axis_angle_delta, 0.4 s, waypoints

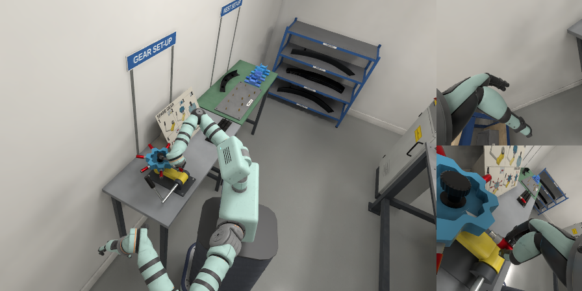R 355 -230 129, 5 7 -100, -33 -94 -9, 13, tips 13 28 104, 18 54 105, 4 53 105. L 477 333 245, 0 0 -100, -100 0 0, 81, tips 13 10 103, 18 -89 104, 3 -89 105. Base. Camera 199 738 1301, -2 -72 -69, -98 -12 15

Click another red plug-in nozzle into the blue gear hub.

right position: 0.7 -0.3 -0.2; rotation: 0.13 0.61 0.78 1.7; gripper: 0.0; thumb: 0.0 2.0 -0.8; index: -0.1 -1.2 -0.4; middle: 0.0 -1.0 -0.4
left position: 0.1 -0.1 0.0; rotation: 0.58 -0.81 0.01 0.1
base: 0.0 0.0 0.0
